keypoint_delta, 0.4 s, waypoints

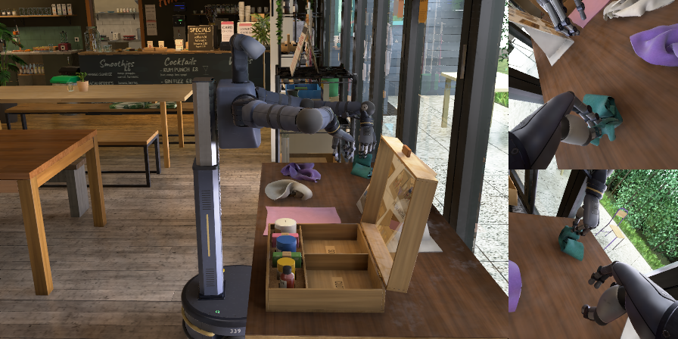R 368 599 2095, 0 100 0, 89 0 45, 40, tips 15 19 124, 23 74 126, 6 74 125, -10 40 66, -22 39 59. L 504 658 2316, 3 97 25, 12 -25 96, 1, tips 14 -35 125, 24 -50 126, 6 -52 126, -10 -43 56, -22 -42 51. Base. Camera 743, 0 30 95, 100 2 0

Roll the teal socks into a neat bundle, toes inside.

R500500500496500498504500502t500500500i500500500m500500500r500500500l500500500 L496501477503494511504494521t503475491i496512495m500510495r500500500l501501500 B500500500
